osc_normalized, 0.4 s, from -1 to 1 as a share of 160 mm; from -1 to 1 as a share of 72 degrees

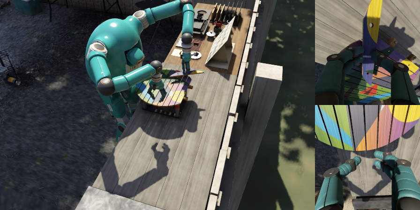R 424 -183 953, 0 0 -100, 98 20 0, 28, tips 0 -23 145, 12 22 147, -12 22 147. L 446 161 942, 9 -10 -99, 67 -73 14, 15, tips 0 17 144, 12 -15 145, -12 -15 145. Base. Camera 1133 -1282 2134, -39 61 -69, 85 52 -2

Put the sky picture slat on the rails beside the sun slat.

[0.000, 0.000, 0.000, 0.000, 0.000, 0.000, 0.56, 0.000, 0.000, 0.000, 0.000, 0.000, 0.000, 0.000, 0.000, 0.000, 0.159, -0.210, 0.001, -0.022, -0.008, -0.521, 1.00, 0.000, 0.000, 0.000, 0.000, 0.000, 0.000, 0.000, 0.000, 0.000, 0.000, 0.000, 0.000]
